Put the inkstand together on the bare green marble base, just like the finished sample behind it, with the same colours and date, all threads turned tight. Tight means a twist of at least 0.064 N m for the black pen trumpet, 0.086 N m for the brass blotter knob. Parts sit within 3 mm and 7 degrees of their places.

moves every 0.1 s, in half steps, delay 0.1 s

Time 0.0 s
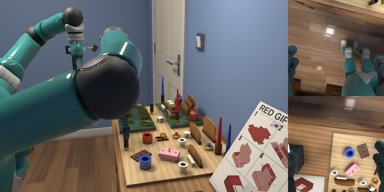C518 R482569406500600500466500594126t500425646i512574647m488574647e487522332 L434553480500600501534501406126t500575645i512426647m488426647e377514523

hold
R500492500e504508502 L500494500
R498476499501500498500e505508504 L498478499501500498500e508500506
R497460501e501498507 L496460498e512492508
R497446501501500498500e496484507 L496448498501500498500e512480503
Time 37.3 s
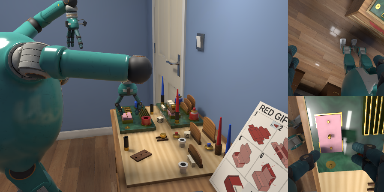C518 R483603510501600503599498516054t500464646i512535647m488535647e495536436 L402529587500600500562500422126t500575645i512426647m488426647e338502609

R556486396498506500500
R556490396498506500500
R556492396500508500500e468454407
R558494394500508500500
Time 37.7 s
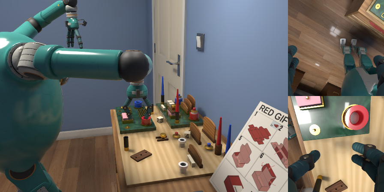C518 R494599488501600502599499511054t500464646i512535647m488535647e492529413 L402529587500600500562500422126t500575645i512426647m488426647e338502609

R558498394498506500500
R558498396498506500500
R556502396498506500500
R556506396498508500500
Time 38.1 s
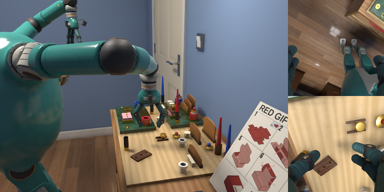C518 R507599464501600501600499506054t500464646i512535647m488535647e483520396 L402529587500600500562500422126t500575645i512426647m488426647e338502609

R558508394500508500500
R558510396500506500500
R558512396498506500500
R556516396498506500500
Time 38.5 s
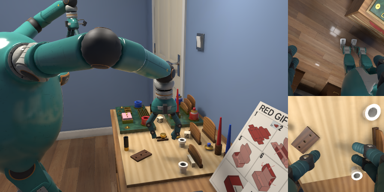C518 R519600441500600501600500501055t500464646i512535647m488535647e475514387 L402529587500600500562500422126t500575645i512426647m488426647e338502609

R551522407500506500500
R543526422500506500500
R526526450
R513520476
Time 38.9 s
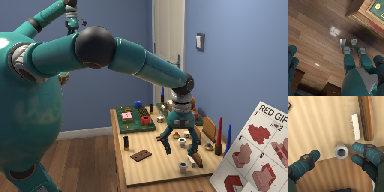C518 R530604421499600501600501496055t500464646i512535647m488535647e474514385 L402529587500600500562500422126t500575645i512426647m488426647e338502609

R505510491498500498500
hold
hold
hold
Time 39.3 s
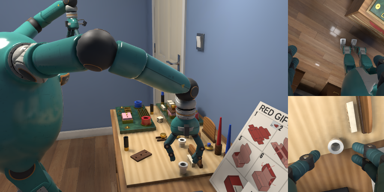C518 R532607417500600500600500496055t500464646i512535647m488535647e474515385 L402529587500600500562500422126t500575645i512426647m488426647e338502609

R498514502t500505500i500495500m500495500
R497526504
R497528504t500505500i500495500m500495500
R498522502t500505500i500494500m500495500
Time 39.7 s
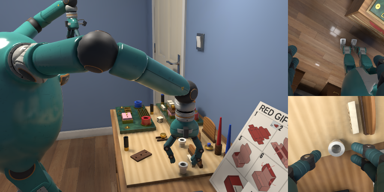C518 R531610418500600500600500496049t500467646i512533647m488532647e475516385 L402529587500600500562500422126t500575645i512426647m488426647e338502609

R500516500t500505500i500494500m500495500
R500508500t500505500i500494500m500495500
Rt500506500i500494500m500495500
Rt500505500i500494500m500495500
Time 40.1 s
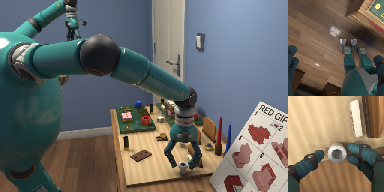C518 R531613418500600500600500496038t500472646i512526647m488527647e475518386 L402529587500600500562500422126t500575645i512426647m488426647e338502609

Rt500505500i500494500m500495500
Rt500505500i500494500m500495500
Rt500505500i500494500m500495500
Rt500501500i500499500m500494500
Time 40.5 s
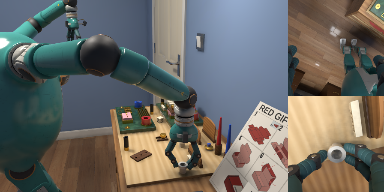C518 R531613418500600500600500496027t500477646i512521647m488522647e475518386 L402529587500600500562500422126t500575645i512426647m488426647e338502609

Rt500504498i500496498m500497499
Rt500509497i500493497m500495498
hold
R500494500t500509497m500495498
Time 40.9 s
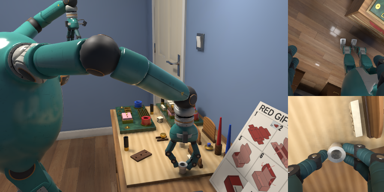C518 R531613418500600500600500496024t500478646i512519647m488520647e475518386 L402529587500600500562500422126t500575645i512426647m488426647e338502609

R500486502m500494498
R497480508i500493498
R494478521
R486472550
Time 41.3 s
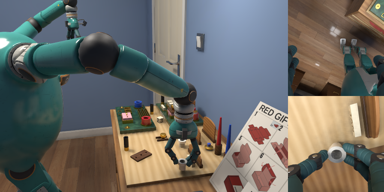C518 R531610419500600500600500496024t500479645i512519647m488520647e475517386 L402529587500600500562500422126t500575645i512426647m488426647e338502609

R478468581
R470470604500502500500e517502520
R466474617e528512533
R466476621e533520540
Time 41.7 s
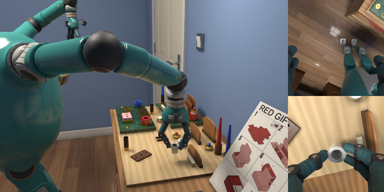C518 R526604438500600500600500495024t500479645i512519647m488520647e477516388 L402529587500600500562500422126t500575645i512426647m488426647e338502609

R464480619
R466478621
R466482621500502500500
R466484621
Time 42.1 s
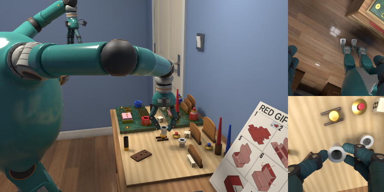C518 R518599465500600500600500494024t500479645i512519647m488520647e485522399 L402529587500600500562500422126t500575645i512426647m488426647e338502609

R466486621
R466488621500500498500e534520595
R464488621
R464490621
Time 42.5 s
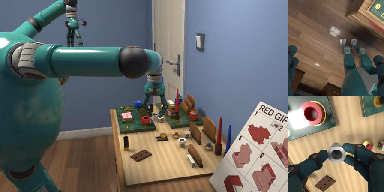C518 R511597492501600500600499493024t500479645i512519647m488520647e493528417 L402529587499600500562501422126t500575645i512426647m488426647e338502609

R466490621500502500500
R464494621
R465496623502502498500
R467498623e484504619
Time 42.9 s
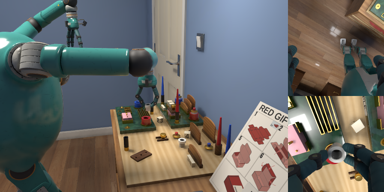C518 R503595519501600499600499492024t500479645i512519647m488520647e496532442 L402529587500600500562501422126t500575645i512426647m488426647e338502609

R466498621
R466500621500500498500t500509497m500493498
R464504619500502498500t500510497i500492498m500492498
R467508611t500511496i500491497m500491497
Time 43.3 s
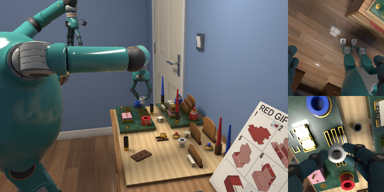C518 R496595546502600499600498491023t500479645i512519647m488520647e490533469 L402529587500600500562501422126t500575645i512426647m488426647e338502609

R473514596
R484518564
R492518531
R499512510
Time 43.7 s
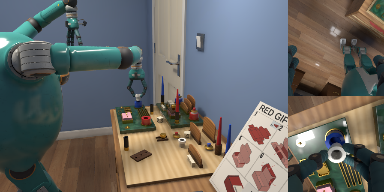C518 R491598563502600499600498491023t500479645i512519647m488520646e478535490 L402529587500600500562500422126t500575645i512426647m488426647e338502609

R500504502
R500500500
hold
hold
R500504500502500498500
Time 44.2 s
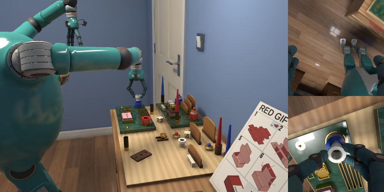C518 R491599564502600500600498491023t500479645i512519647m488520646e477536491 L402529587500600500562500422126t500575645i512426647m488426647e338502609

R498508502
R498512502
R500512502
hold
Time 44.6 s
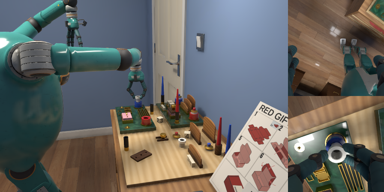C518 R490601564503600500600497491023t500479645i512519647m488520646e477537491 L402529587500600500562500422126t500575645i512426647m488426647e338502609

hold
Rt500508498i500494498m500494498
hold
R500502498
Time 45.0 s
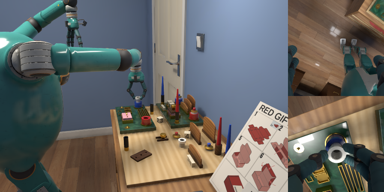C518 R491601564503600500600497491023t500479645i512519647m488520646e476537491 L402529587500600500562500422126t500575645i512426647m488426647e338502609

R500508498
R500516500
R500518500
R500516500
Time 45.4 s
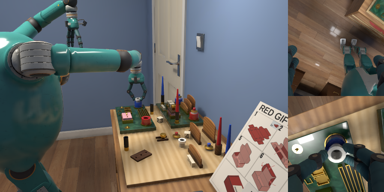C518 R490604564503600500600497491023t500479646i512519647m488520646e476538491 L402529587500600500562500422126t500575645i512426647m488426647e338502609

R500510502
hold
R500502500
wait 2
Rt500505498i500497499m500497499
